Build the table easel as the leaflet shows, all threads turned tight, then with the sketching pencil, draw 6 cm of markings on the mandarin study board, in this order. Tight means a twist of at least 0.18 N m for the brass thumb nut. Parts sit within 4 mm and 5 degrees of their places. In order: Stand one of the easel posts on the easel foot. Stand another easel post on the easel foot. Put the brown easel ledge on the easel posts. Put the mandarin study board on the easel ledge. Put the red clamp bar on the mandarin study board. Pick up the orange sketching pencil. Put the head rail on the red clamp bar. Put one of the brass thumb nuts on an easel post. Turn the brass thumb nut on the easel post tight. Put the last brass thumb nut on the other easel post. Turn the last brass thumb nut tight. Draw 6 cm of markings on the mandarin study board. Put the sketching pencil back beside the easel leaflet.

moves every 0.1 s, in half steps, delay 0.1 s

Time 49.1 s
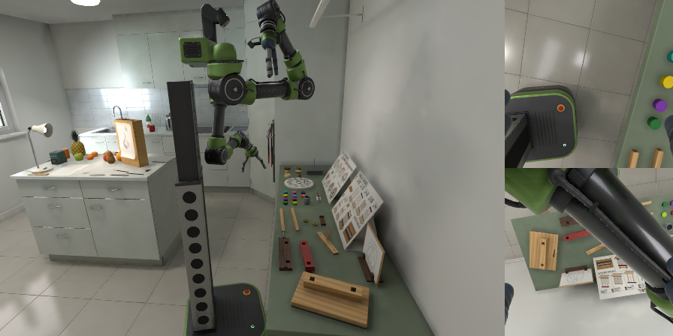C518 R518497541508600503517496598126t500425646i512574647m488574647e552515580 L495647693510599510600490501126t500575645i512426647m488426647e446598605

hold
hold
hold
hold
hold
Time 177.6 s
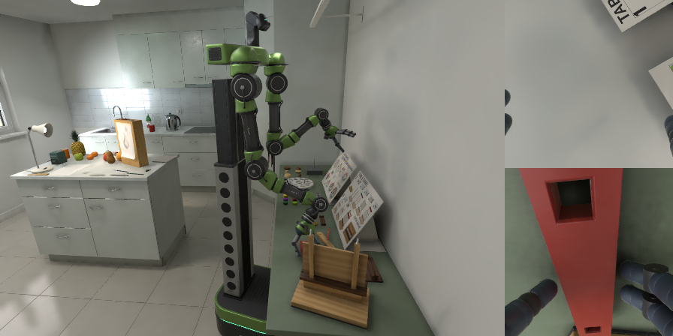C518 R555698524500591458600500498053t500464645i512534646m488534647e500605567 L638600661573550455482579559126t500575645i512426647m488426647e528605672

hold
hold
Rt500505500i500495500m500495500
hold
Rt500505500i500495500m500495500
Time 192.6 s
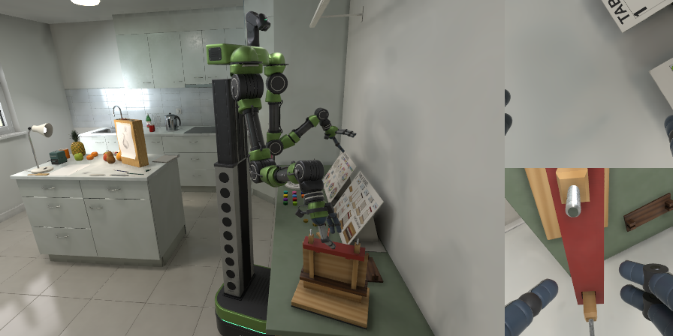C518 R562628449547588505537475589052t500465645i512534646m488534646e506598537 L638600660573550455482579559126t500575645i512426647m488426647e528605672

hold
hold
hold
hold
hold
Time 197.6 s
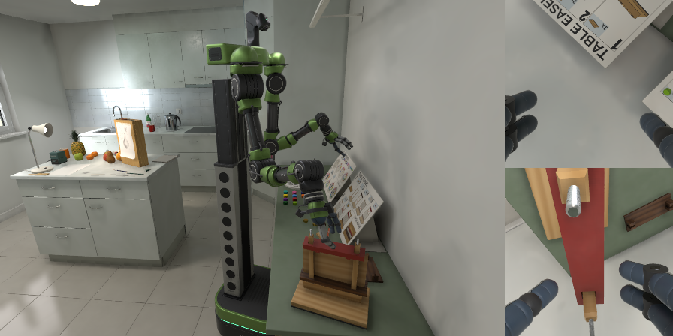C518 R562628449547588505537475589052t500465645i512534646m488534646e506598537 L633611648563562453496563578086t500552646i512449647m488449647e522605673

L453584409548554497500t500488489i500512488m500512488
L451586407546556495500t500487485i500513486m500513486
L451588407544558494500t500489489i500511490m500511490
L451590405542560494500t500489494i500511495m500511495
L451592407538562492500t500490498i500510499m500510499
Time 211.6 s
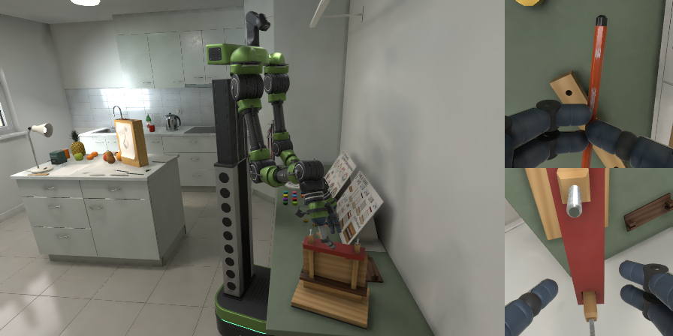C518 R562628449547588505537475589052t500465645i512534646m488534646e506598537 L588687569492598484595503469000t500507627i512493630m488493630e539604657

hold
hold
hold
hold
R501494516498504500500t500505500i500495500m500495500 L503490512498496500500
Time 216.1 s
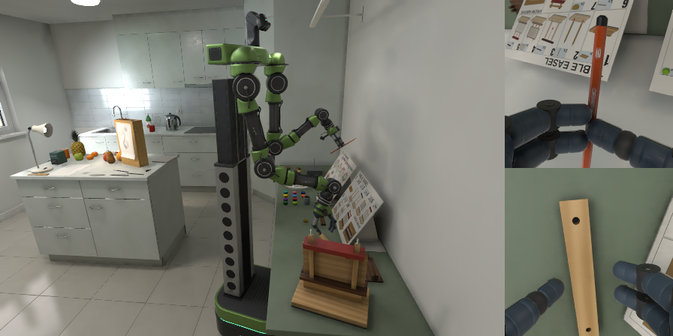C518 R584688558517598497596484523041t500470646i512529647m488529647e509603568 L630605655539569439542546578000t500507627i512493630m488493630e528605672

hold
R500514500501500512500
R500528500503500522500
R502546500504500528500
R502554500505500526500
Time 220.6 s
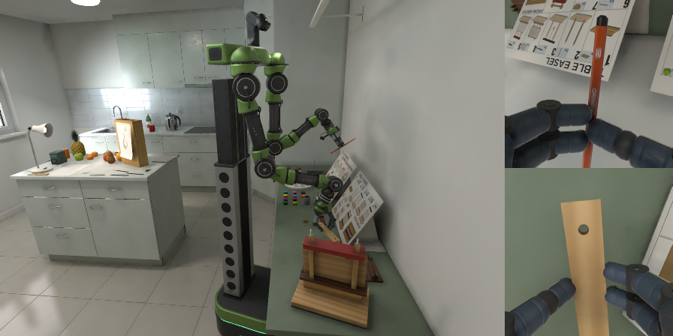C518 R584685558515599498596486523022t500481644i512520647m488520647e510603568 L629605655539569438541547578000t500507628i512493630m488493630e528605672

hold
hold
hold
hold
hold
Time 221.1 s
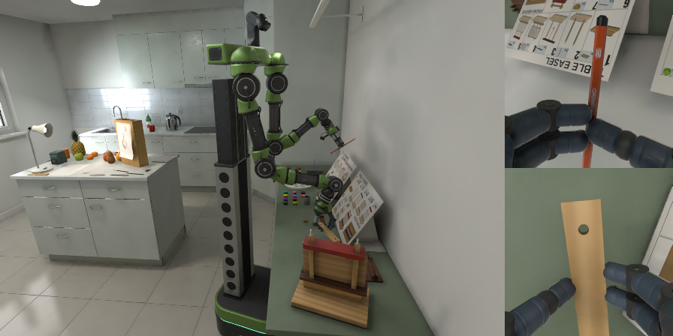C518 R584685558515599498596486523022t500481644i512520647m488520647e510603568 L630605655539569438541547578000t500507628i512493630m488493630e528605672

hold
Rt500515495i500485495
hold
hold
hold
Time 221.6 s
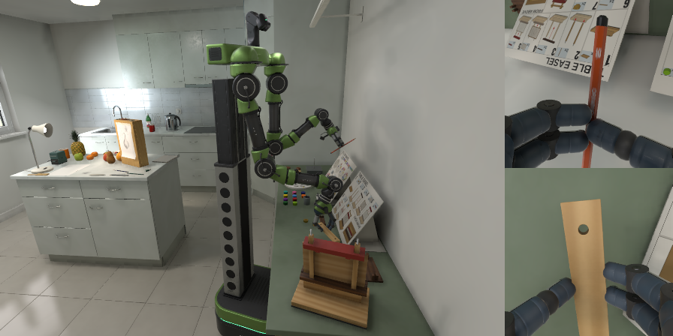C518 R584685558515599498596486523022t500480645i512520647m488520647e510603568 L630605655539569438541547578000t500507628i512493630m488493630e528605672

hold
hold
R497492490500498498500
R493484476498494496500
R487472453496488494500
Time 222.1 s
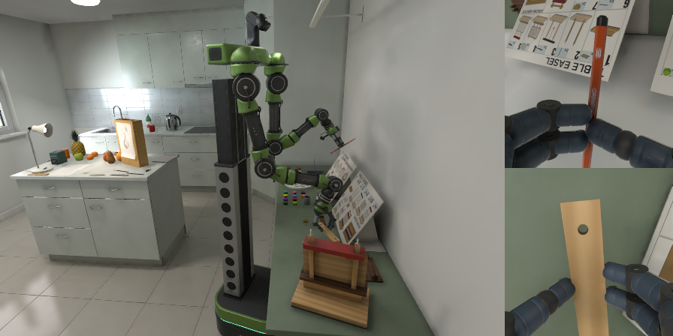C518 R584684557515599498596486523022t500480645i512520647m488520647e509603568 L630605655539569438541547578000t500507628i512493630m488493630e528605672

R482458433494482494500
R477442409494478492500
R472430390492474492500
R469420380492472492500
R467414376490470493500
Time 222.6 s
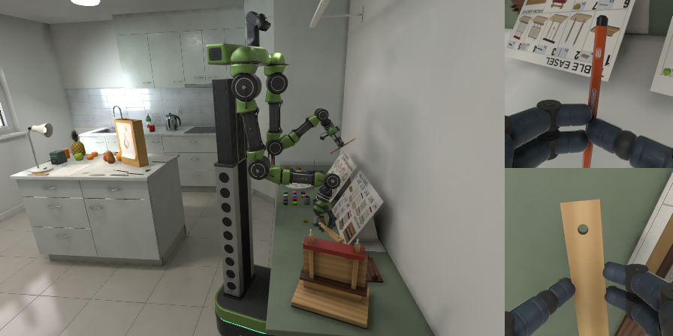C518 R581676543520598498592482535022t500480645i512520647m488520647e502604567 L629605655539569438542547578000t500507628i512493630m488493630e528605672

R467412376492470496500
R467410374492470498500
R469410374492470500500
R467410374494468502500
R467410374496468504500 Li500517483m500517483
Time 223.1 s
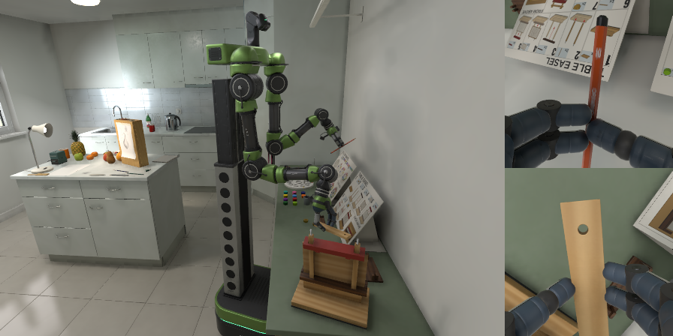C518 R574658517524597499581481555022t500480645i512520647m488520647e498605566 L629605655539569438541547578000t500507628i512493630m488493630e528605672

R467410374498468504500
R465410374500468504500
R465410374504466506500
R465410374506466506500
R465412374508466508500
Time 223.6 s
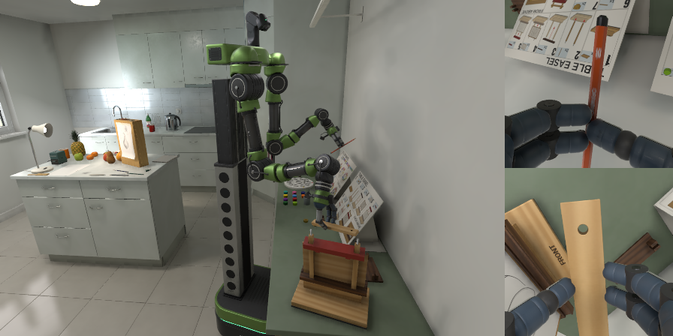C518 R568640491521598504567482572022t500480645i512520647m488520647e505603557 L629605655539569438542547578000t500507628i512493630m488493630e528605672

R465412376510466509500
R467412380510466509500
R468420392510468507500
R473432408510472507500
R478448431506478504500
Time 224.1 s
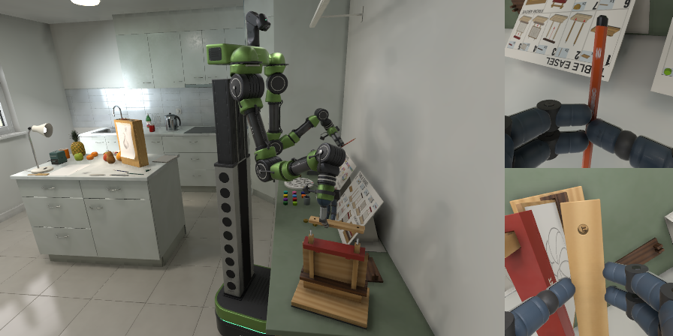C518 R560621464513598517547479586022t500480645i512520647m488520647e516594533 L629605655539569438542547578000t500507628i512493630m488493630e528605672

R483462453504486504500
R489478475502492502500
hold
R498494500
hold
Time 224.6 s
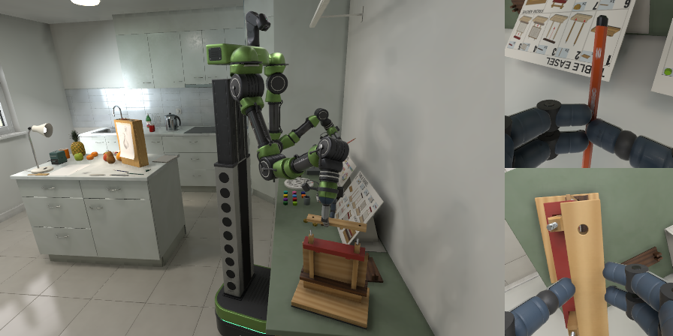C518 R558615456509597521539477589022t500480645i512520647m488520647e518591527 L629605655539569438542547578000t500507628i512493630m488493630e528605672

hold
hold
hold
hold
R500498504
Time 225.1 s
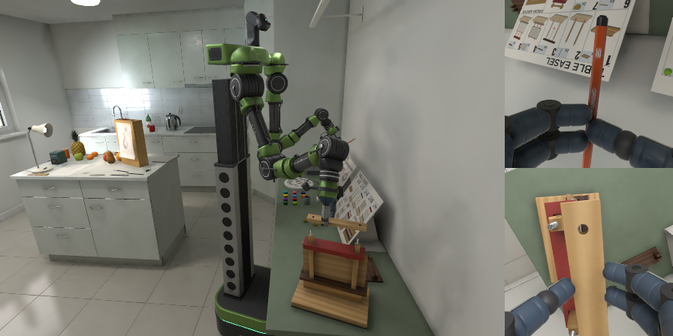C518 R558615456509597521540477589022t500480645i512520647m488520647e518591527 L629605655539569438541547578000t500507628i512493630m488493630e528605672

hold
hold
hold
hold
hold
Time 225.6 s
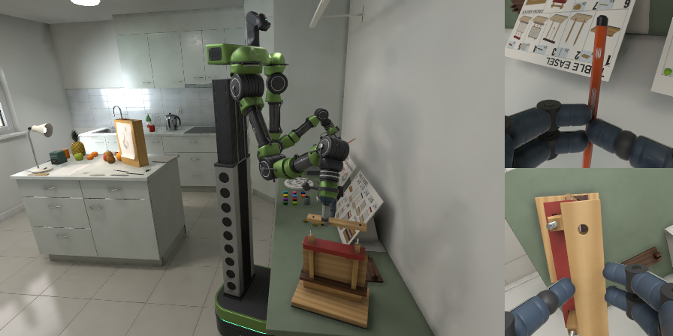C518 R558615456509597521540478589022t500480645i512520647m488520647e518591527 L629605655539569438541547578000t500507628i512493630m488493630e528605672

hold
hold
hold
hold
hold
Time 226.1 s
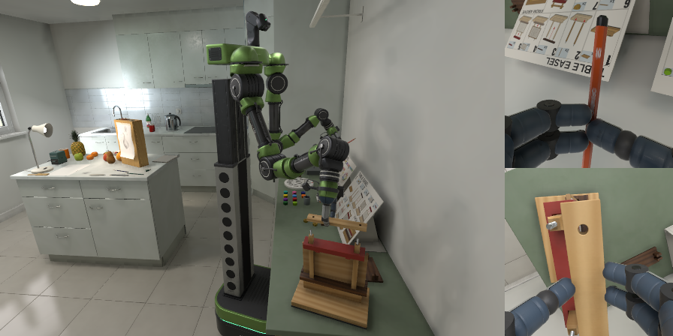C518 R558615456509597521540477589022t500480645i512520647m488520647e518591527 L629605655539569438541547578000t500507628i512493630m488493630e528605672

Rt500515495i500485494m500485494
hold
R496498500
R492502494
R489506483502500498500
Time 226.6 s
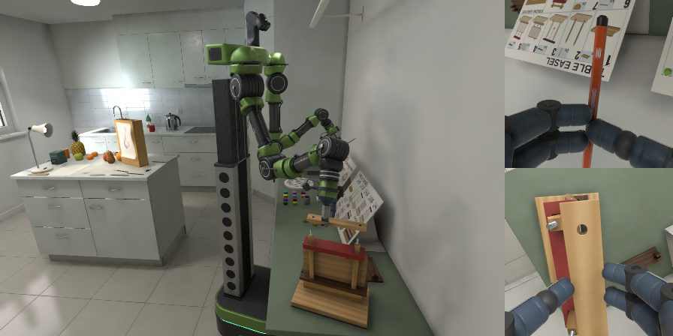C518 R558615456509597521540477589022t500479645i512519646m488519646e518591527 L629605655539569438541547578000t500507628i512493630m488493630e528605672

R483514473504500496500
R482516467
R481520473502500496500
R487518481
R492516494500500498500 Li500518482m500517482
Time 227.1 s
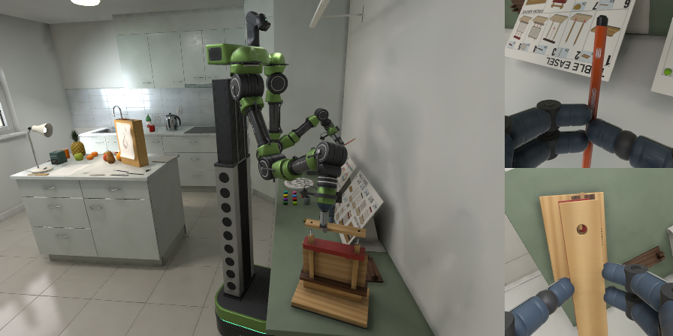C518 R555618450511597523539475589022t500479645i512519646m488519646e516590524 L629605655539569438542547578000t500507628i512493630m488493630e528605672

R498514502
R500514506
R502512506
R500510506
R500506504
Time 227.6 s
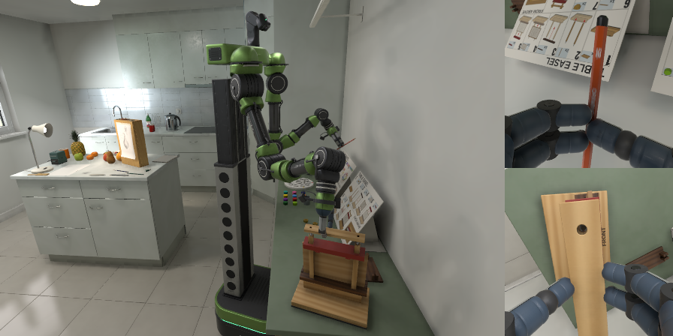C518 R555621450511597523539474589022t500479645i512519646m488519646e516590525 L629605655539569438541547578000t500507628i512493630m488493630e528605672

hold
hold
hold
hold
R498500504
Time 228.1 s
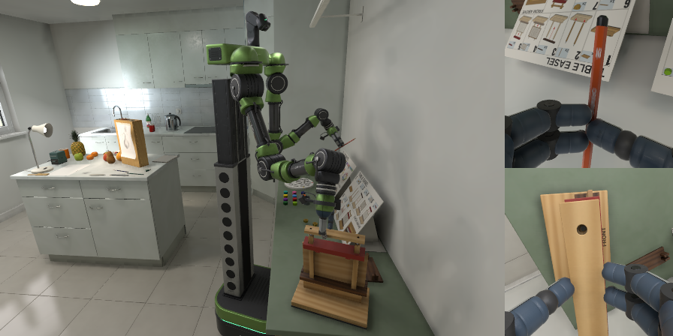C518 R555622450511597523539474589022t500479645i512519646m488519646e516590525 L629605655539569438541547578000t500507628i512493630m488493630e528605672

R498504504
R500508504
R500514506
R502518508
R502518508
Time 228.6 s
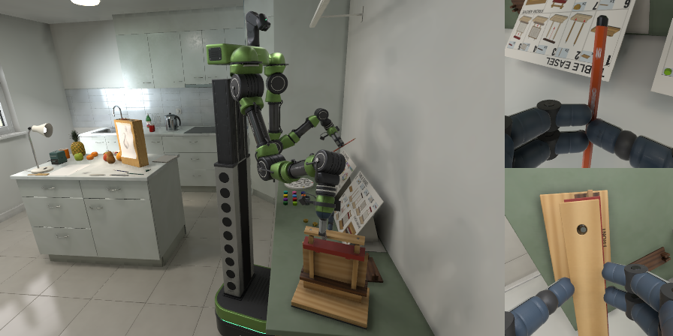C518 R555624450511597523539474589022t500479645i512519646m488519646e515591525 L629605655539569438541547578000t500507628i512493630m488493630e528605672

R500514506
R500508504
hold
hold
hold
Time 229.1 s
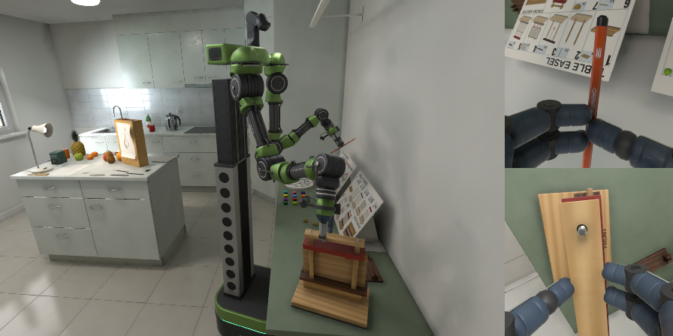C518 R555627451511597523539474589022t500479645i512519646m488519646e515591527 L629605655539569438542547578000t500507628i512493630m488493630e528605672

hold
hold
Rt500510497i500492497m500492497
Rt500502500i500498500m500499500
Rt500499500i500501500m500501500
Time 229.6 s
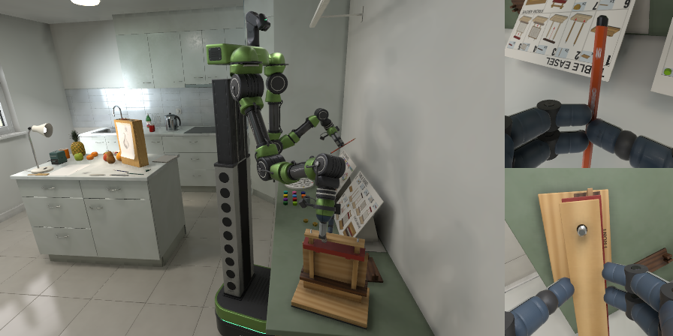C518 R555627451511597523539475589022t500479645i512519646m488519646e515591527 L629605655539569438541547578000t500507628i512493630m488493630e528605672

R498502504t500497500i500502500m500502500
Rt500496500i500503500m500503500
Rt500494500i500506500m500506500
Rt500493500i500507500m500507500
Rt500495500i500506500
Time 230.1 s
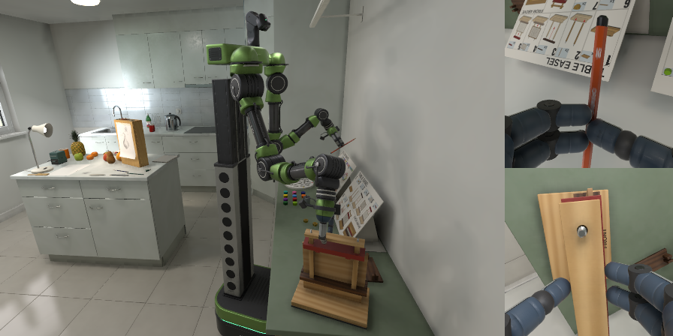C518 R555627451511597523539474589031t500475646i512523646m488523646e515592527 L629605655539569438541547578000t500507628i512493630m488493630e528605672

hold
Rm500502500
R498490500
R496476498
R494454492
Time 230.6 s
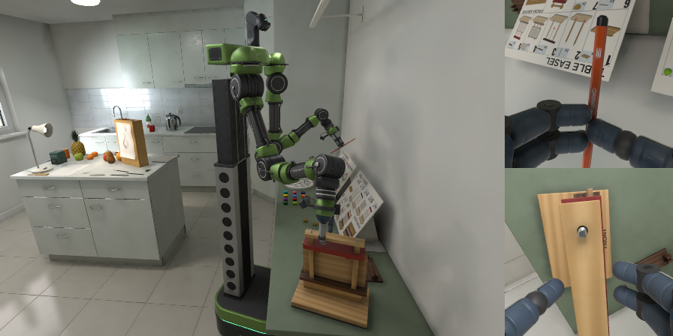C518 R555627451511597523539474589041t500470646i512528646m488529646e515591526 L629605655539569438541547578000t500507628i512493630m488493630e528605672

R493434490
R493432488
R494450494
hold
hold
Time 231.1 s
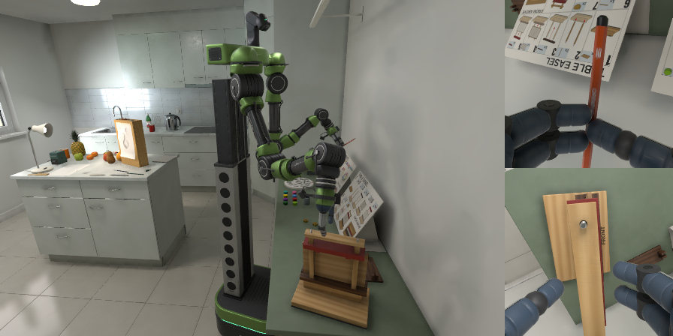C518 R554616449511597523539475589041t500470646i512529646m488529646e516589522 L629605655539569438541547578000t500507628i512493630m488493630e528605672

hold
hold
hold
hold
hold
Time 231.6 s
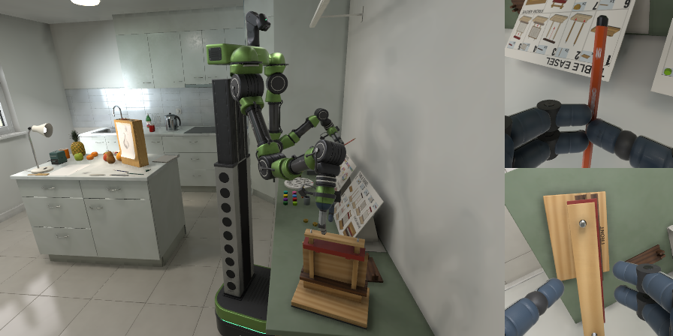C518 R554615449511597523539474589041t500470646i512529646m488529646e517589522 L629605655539569438541547578000t500507628i512493630m488493630e528605672

hold
hold
hold
hold
hold
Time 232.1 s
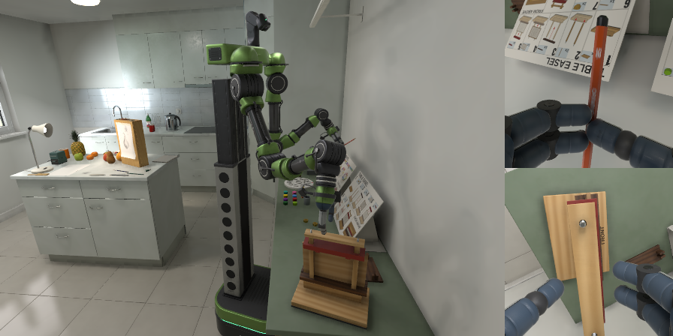C518 R554615449511597523539474589041t500470646i512529646m488529646e517589522 L629605655539569438541547578000t500507628i512493630m488493630e528605672

hold
hold
hold
hold
hold
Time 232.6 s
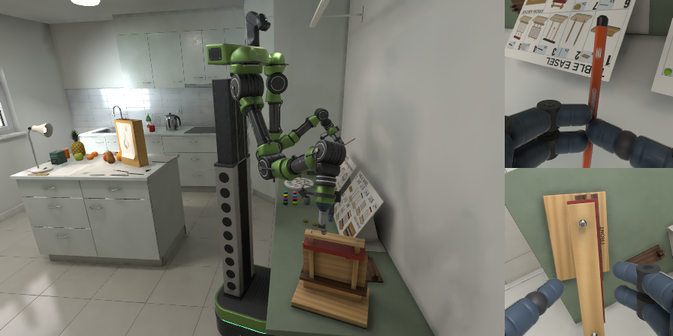C518 R554615449511597523539474589041t500470646i512529646m488529646e517589522 L629605655539569438541547578000t500507628i512493630m488493630e528605672

hold
hold
hold
hold
hold
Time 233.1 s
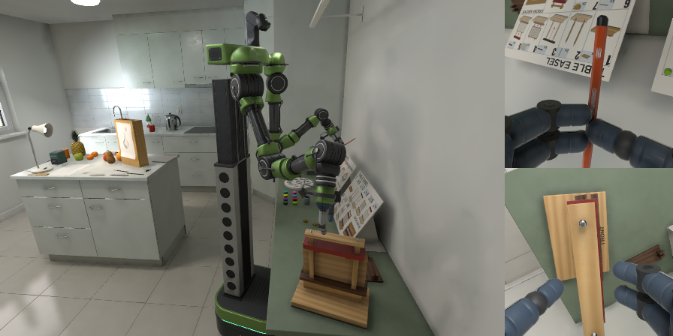C518 R554615449511597523539474589041t500470646i512529646m488529646e517589522 L629605655539569438541547578000t500507628i512493630m488493630e528605672

hold
hold
hold
hold
hold
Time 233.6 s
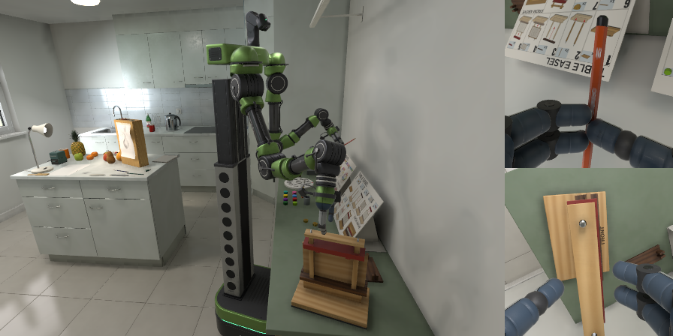C518 R554615449511597523539474589041t500470646i512529646m488529646e517589522 L629605655539569438541547578000t500507628i512493630m488493630e528605672

hold
hold
hold
hold
hold
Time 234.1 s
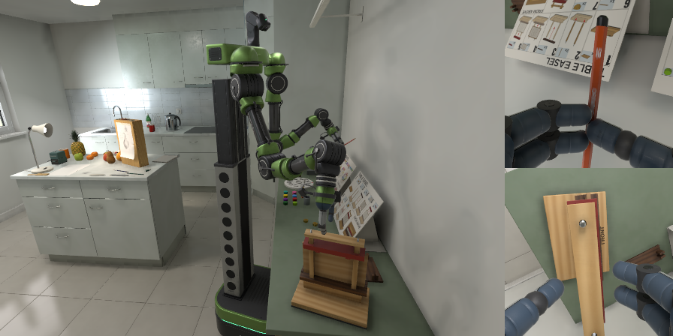C518 R554615449511597523539474589041t500470646i512529646m488529646e517589522 L629605655539569438541547578000t500507628i512493630m488493630e528605672

hold
hold
hold
hold
hold
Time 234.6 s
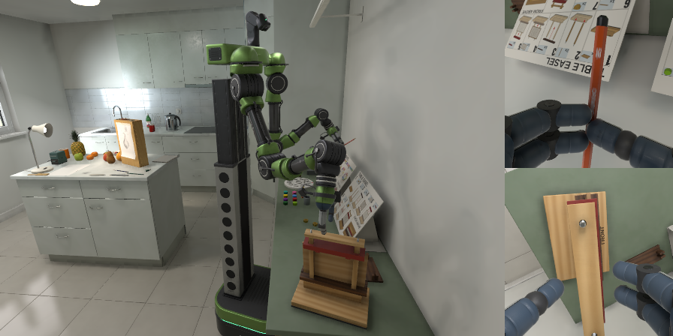C518 R554615449511597523539474589041t500470646i512529646m488529646e517589522 L629605655539569438541547578000t500507628i512493630m488493630e528605672

hold
hold
hold
hold
hold
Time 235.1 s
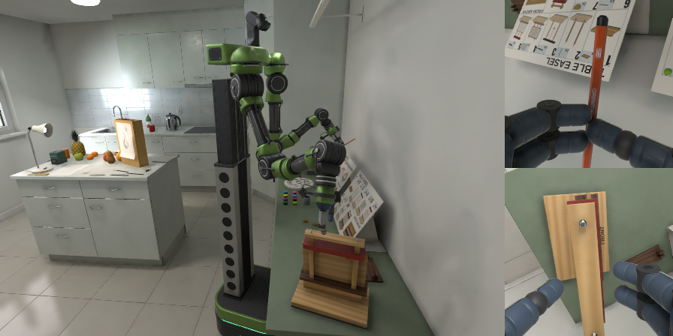C518 R554615449511597523539474589041t500470646i512529646m488529646e517589522 L629605655539569438541547578000t500507628i512493630m488493630e528605672

hold
hold
hold
hold
hold
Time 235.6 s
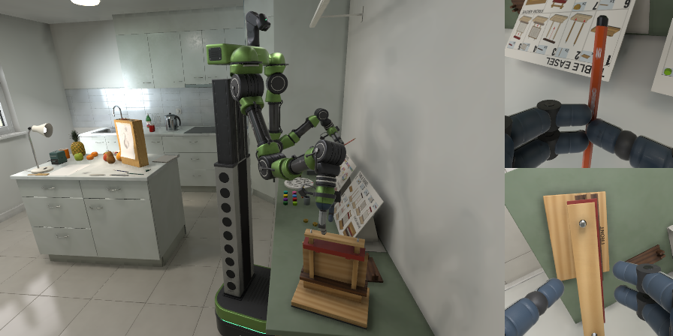C518 R554615449511597523539474589041t500470646i512529646m488529646e517589522 L629605655539569438541547578000t500507628i512493630m488493630e528605672

hold
hold
Li500518481m500518482
hold
hold
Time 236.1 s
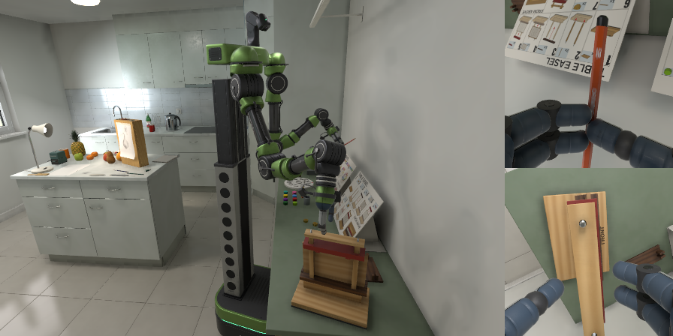C518 R554615449511597523539474589041t500470646i512529646m488529646e517589522 L629605655539569438541547578000t500507628i512493630m488493630e528605672

hold
hold
hold
hold
hold
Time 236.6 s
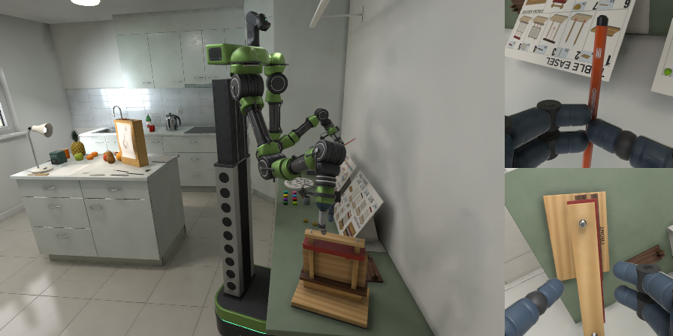C518 R554615449511597523539474589041t500470646i512529646m488529646e517589522 L629605655539569438541547578000t500507628i512493630m488493630e528605672

hold
hold
R501498514496498500500t500501500
R506498530492494498500t500505499i500497500m500497500
R513498559484490495500t500502500i500498500m500498500
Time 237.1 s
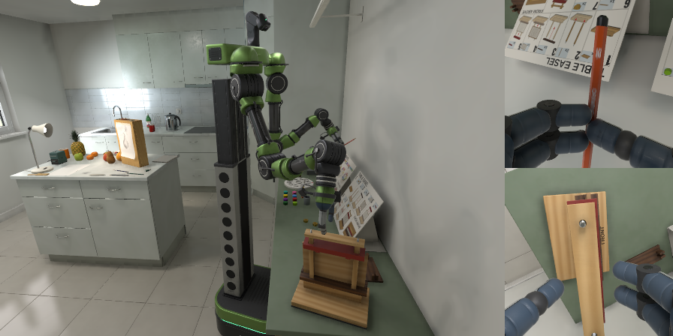C518 R554615449511597523539475589041t500470646i512529646m488529646e516589523 L629605655539569438541547578000t500507628i512493630m488493630e528605672

R517502585478486493500t500506498i500495499m500495499
R522512613470480490500t500499500i500500501m500500501
R525522634467478488500i500501500
R524536646465476488500m500502501
R524548648467476486500
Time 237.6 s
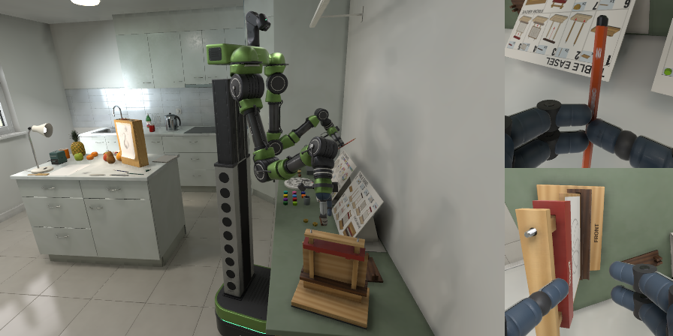C518 R559617466514599508528488595036t500473645i512526647m488527647e511599542 L629605655539569438541547578000t500507628i512493630m488493630e528605672

R522562645471474486500
R520570641475474487500
R518576639479472489500
R518578637481470489500
R519580635485468489500
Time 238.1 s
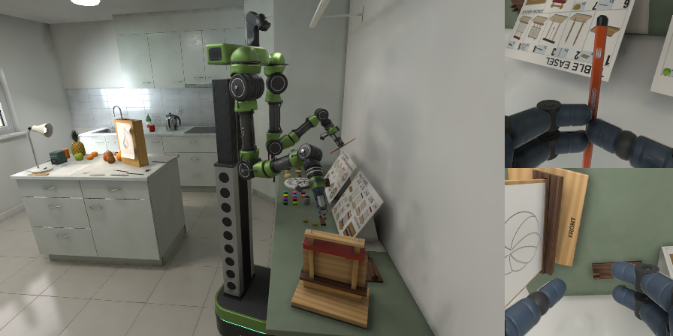C518 R564630495523597490510508599038t500472645i512527646m488527647e490605570 L629605655539569438541547578000t500507628i512493630m488493630e528605672

R519580635488466491500
R521580635492466494500
R522578637496466496500
R522578637498464498500
R523576635500464500500
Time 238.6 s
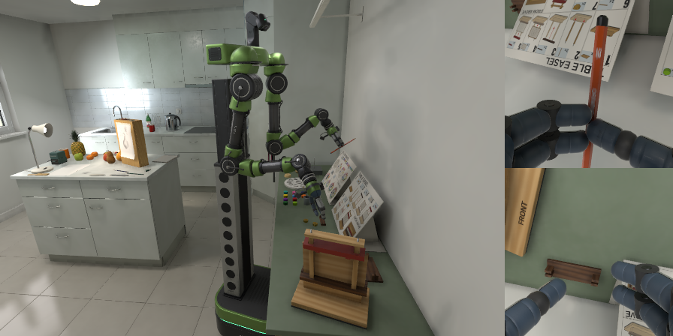C518 R569648526531594488485517597038t500472645i512527646m488527647e466602576 L629605655539569438541547578000t500507628i512493630m488493630e528605672

R523578635500464504500
R523578635502466506500
R521578635502464508500
R521578635504464508500
R519580635503464510500
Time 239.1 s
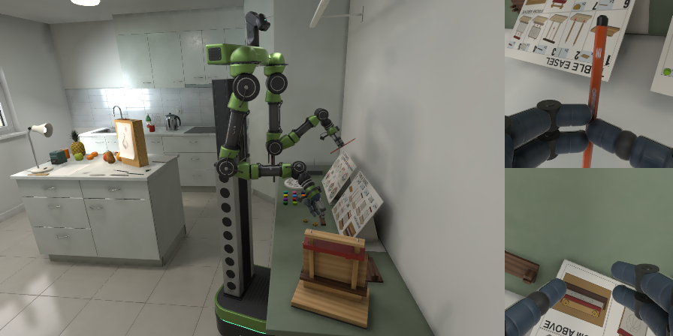C518 R574662552530595494463518591038t500472645i512527646m488527647e465601568 L629605655539569438541547578000t500507628i512493630m488493630e528605672

R519580635503466512500
R519580635503466512500
R519576631503466512500
R517568619503470512500
R516556603501474512500
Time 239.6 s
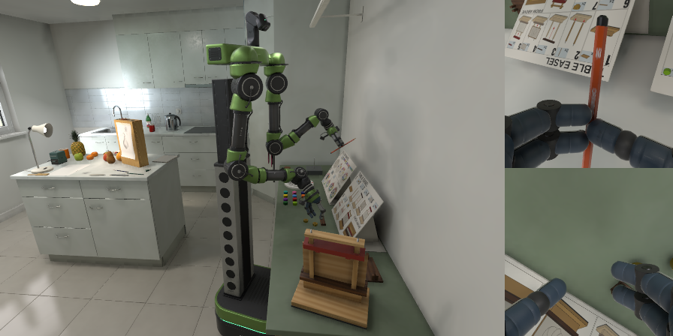C518 R578681582522597502438512578038t500472645i512527646m488527647e479604564 L630605655539569438541547578000t500507628i512493630m488493630e528605672

R514540579501480510500
R509526557502486506500
R504514532502492504500
hold
hold
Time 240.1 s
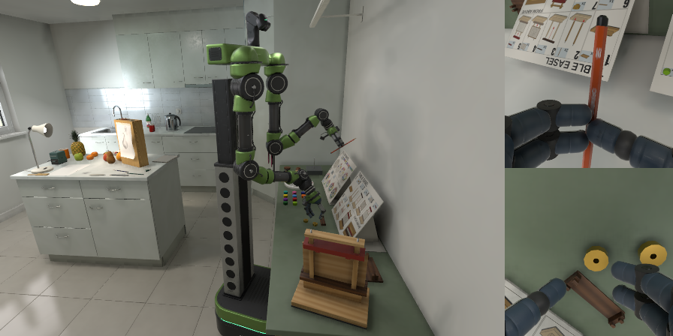C518 R580688596517599505429508570038t500472645i512527646m488527647e487605567 L630605655539569438541547578000t500507628i512493630m488493630e528605672

hold
hold
hold
hold
R498500498
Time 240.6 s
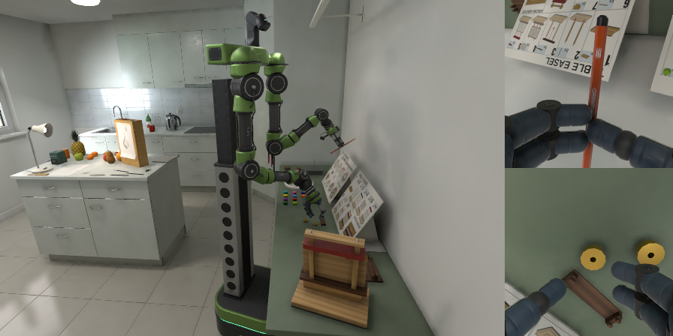C518 R580688596516599505429508570038t500472645i512527646m488527647e487605567 L630605655539569438541547578000t500507628i512493630m488493630e528605672

hold
hold
hold
hold
R498498500
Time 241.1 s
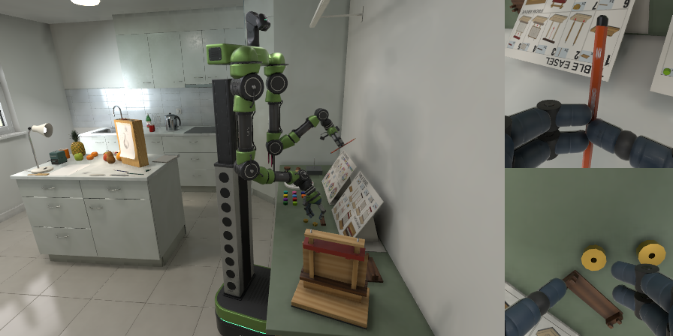C518 R580688596516599505429508570038t500472645i512527646m488527647e487605567 L630605655539569438541547578000t500507628i512493630m488493630e528605672

hold
hold
R498512500495500510500
R498526500493500520500
R498542500491500526500
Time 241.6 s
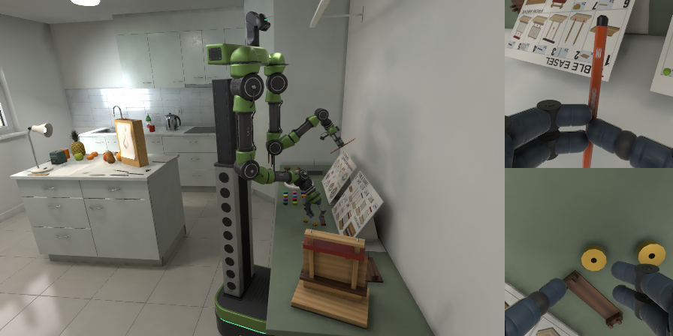C518 R580689596514599504429507570038t500472645i512527646m488527647e490605568 L629605655539569438541547578000t500507628i512493630m488493630e528605672

R498552500493500526500
R498548500495498518500
R498538500
R496522500
hold
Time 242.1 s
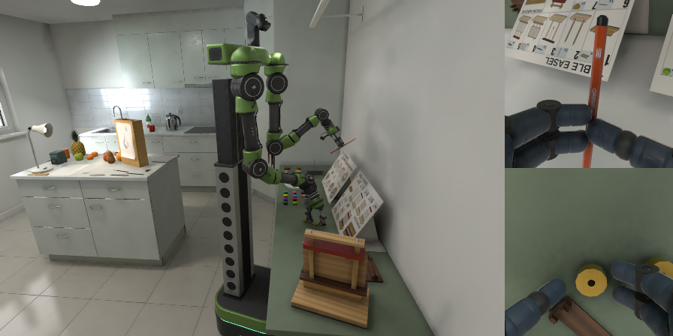C518 R580698596500600500428500569038t500472645i512527646m488527647e498605572 L630606655539569438541547578000t500507628i512493630m488493630e528605672

hold
R498500500
hold
hold
hold
